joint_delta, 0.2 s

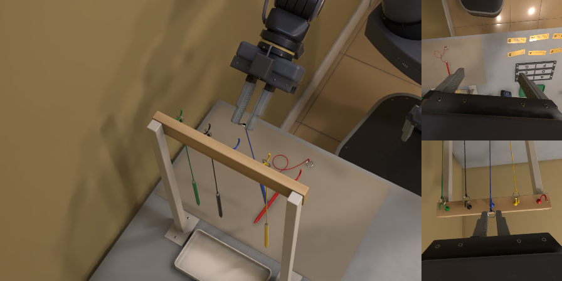R joints -8 44 31 38 -53 55 14, 754 -117 493, 82 14 -56, -17 99 0, 17. L joints -21 28 -3 73 -18 85 21, 504 140 326, 0 0 -100, 0 100 0, 110. Torso joints 578. Camera 1180 263 1422, -33 -37 -87, -66 75 -6

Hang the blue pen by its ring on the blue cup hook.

R500500500500500500500496
